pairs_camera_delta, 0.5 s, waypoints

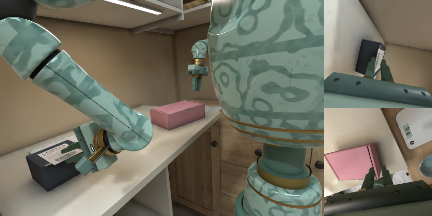R 186 -105 917, -8 99 13, 81 -1 58, 22. L -239 120 436, -87 34 37, -38 -92 -5, 16. Base. Camera 1145, -10 -96 -25

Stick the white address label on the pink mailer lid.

R: position x=+0 y=+0 z=+0 | L: position x=+0 y=+0 z=-1 rotation rx=+0.0 ry=+0.0 rz=-0.1 grip=-16 | base forward=+0 left=+0 turn_left=+0.0
